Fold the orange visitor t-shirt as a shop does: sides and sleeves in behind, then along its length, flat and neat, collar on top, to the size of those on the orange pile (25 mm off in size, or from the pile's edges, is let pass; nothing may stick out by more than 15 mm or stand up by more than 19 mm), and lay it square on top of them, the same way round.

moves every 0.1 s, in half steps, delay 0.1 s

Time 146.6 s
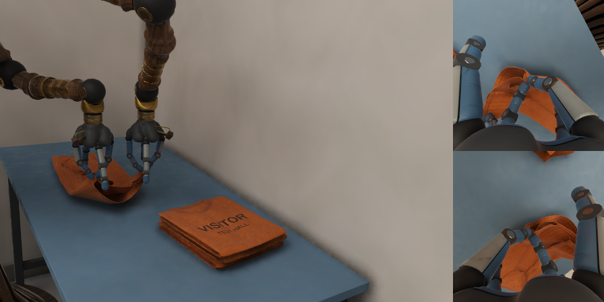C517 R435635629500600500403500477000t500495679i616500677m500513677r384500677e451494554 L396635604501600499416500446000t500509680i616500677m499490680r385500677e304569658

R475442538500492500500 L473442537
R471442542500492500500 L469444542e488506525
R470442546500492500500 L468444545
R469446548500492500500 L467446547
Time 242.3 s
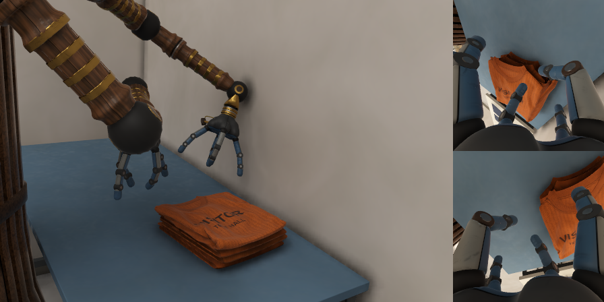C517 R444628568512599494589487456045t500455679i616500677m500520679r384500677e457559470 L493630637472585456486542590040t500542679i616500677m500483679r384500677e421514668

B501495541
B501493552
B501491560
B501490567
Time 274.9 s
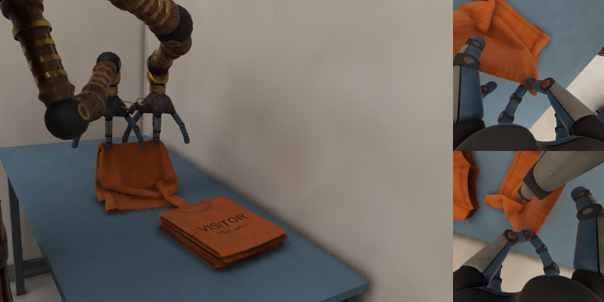C517 R442618653500600500478500598000t500499677i616500677m501518676r384500677e463510558 L403618628500600500522500402002t500503678i616500677m499482677r384500677e402571526

hold
R498496495
hold
hold
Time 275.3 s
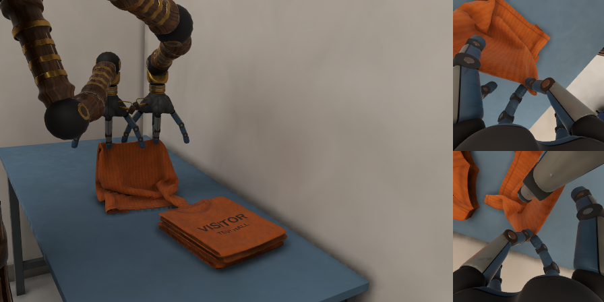C517 R441618653500600500478500598000t500499677i616500677m501518676r384500677e463509558 L403618628500600500522500403002t500503678i616500677m499482677r384500677e402571526

hold
hold
hold
Lt500473479e480512507
Le457524512
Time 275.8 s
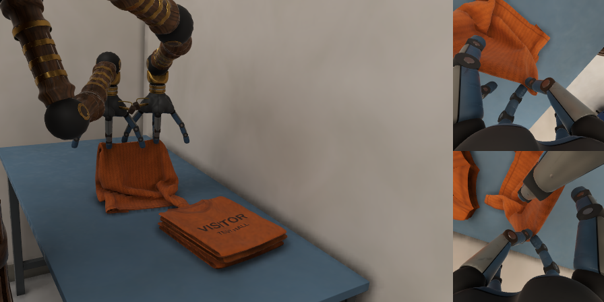C517 R441618653500600500478500598000t500499677i616500677m501518676r384500677e463509558 L403618628500600500522500403002t500503678i616500677m499482677r384500677e400572526

Le450528513
Le449526515
Le451522518
Le452520518
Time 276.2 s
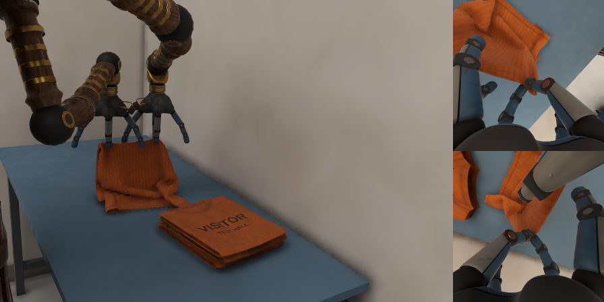C517 R441618653500600500478500598000t500499677i616500677m501518676r384500677e464509558 L403618628500600500522500402002t500503678i616500677m499482677r384500677e392576528

Le454520521
Le462518520
hold
hold
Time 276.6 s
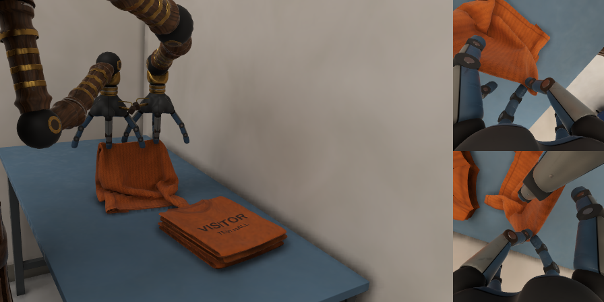C517 R441618653500600500478500598000t500499677i616500677m501518676r384500677e464510558 L403618628500600500522500402002t500503678i616500677m499482677r384500677e382580531

hold
hold
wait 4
R501498496
R502498494 L502498494
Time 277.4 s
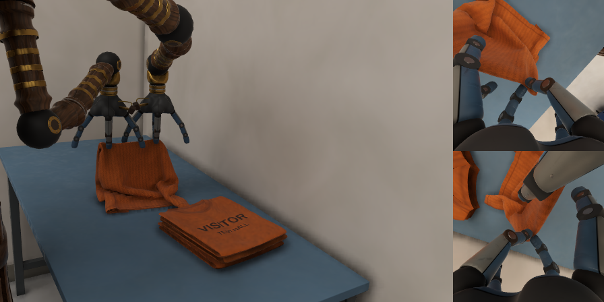C517 R441618653500600500478500597000t500499677i616500677m501518676r384500677e464510558 L403618628500600500522500402002t500503678i616500677m499482677r384500677e382580531

R503498493 L503498493 B500501501
R505496491 L505498491 B500503502
R506496489 L505498491 B500504502
R507498488 L505498491 B500504502
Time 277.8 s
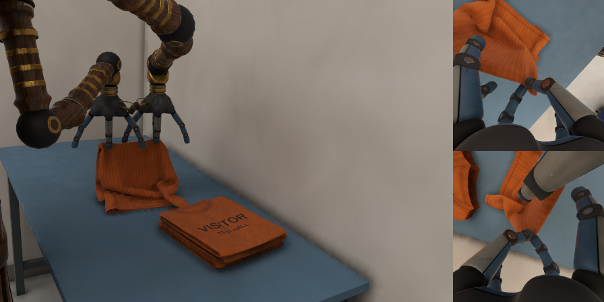C517 R442618652500600500477500597000t500499677i616500677m501518676r384500677e464510558 L403618628500600500523500403002t500503678i616500677m499482677r384500677e382580531

R509498486500502500500 L509498488500502500500 B500505502
R515498484 L513498483 B500507503
R516498480 L515498484 B500507503
R514498480500502500500 L515498484 B499508503
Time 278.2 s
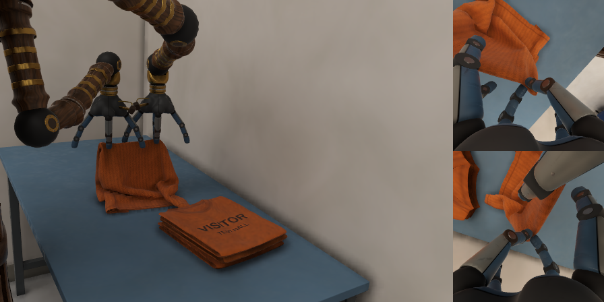C517 R441618653500600500478500597000t500499677i616500677m501518676r384500677e467509559 L403618628500600500523500403002t500503678i616500677m499482677r384500677e380579531

R519496479 L516498480500502500500 B499509504
R519496477 L517498479 B500509505
R520498476500502500500 L519498479500502500500 B500510505
R525500473 L522498476 B500511505
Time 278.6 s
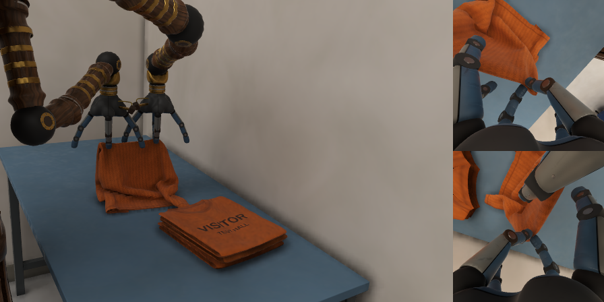C517 R441618652501600500477500597000t500499677i616500677m501518676r384500677e471509559 L403618628500600500523500403002t500503678i616500677m499482677r384500677e378579531

R525498473499502502500e530496484 L523500474500502500500 B500512505
R526498471500502500500 L524498475500504500500 B500513506
R527498469500502500500 L525498473 B499513506
R527498469500504500500 L525498473500502500500 B499513506
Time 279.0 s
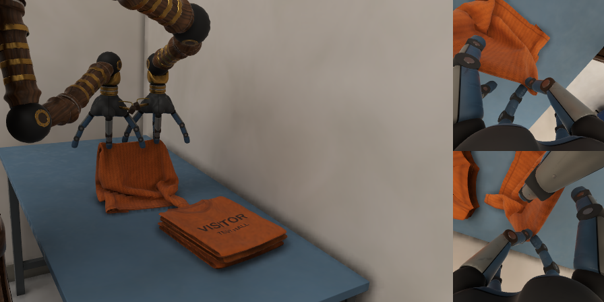C517 R441618652501600500477500597000t500499677i616500677m501518676r384500677e474508561 L403618628500600500522500403002t500503678i616500677m499482677r384500677e375577532

R529496468 L526498471e509492482 B500514506
R530498466497502501500 L528498470501502498500 B500515507
R532500465497502501500e533496476 L531498469500504500500 B499515507
R532498465500504500500e535494475 L529498468500504500500 B499515507
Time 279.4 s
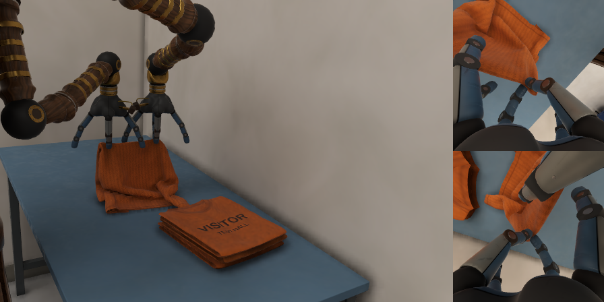C517 R441618652500600500477500597000t500499677i616500677m501518676r384500677e478508563 L403618628500600500523500403002t500503678i616500677m499482677r384500677e372575532

R532496465e536496473 L529498468 B500516507
R532498465500502500500e534498472 L532498467500502500500 B500516508
R535500464498504499500e532498472 L531500469500504500500 B499516508
R535498464e531500469 L531500469 B499517507
